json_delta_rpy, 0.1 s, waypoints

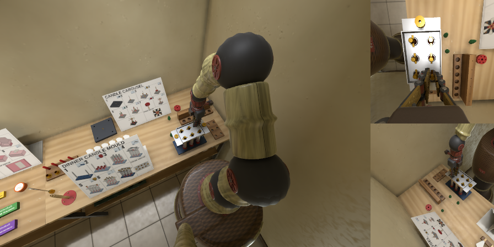R 443 -103 1024, 1 0 -100, 100 1 1, 13. Base. Camera 37 162 1842, 45 -21 -87, -43 -90 0

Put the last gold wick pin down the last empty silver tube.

{"arm": {"position": {"x": 0.4, "y": 0.3, "z": -0.4}, "grip": 0.06}}
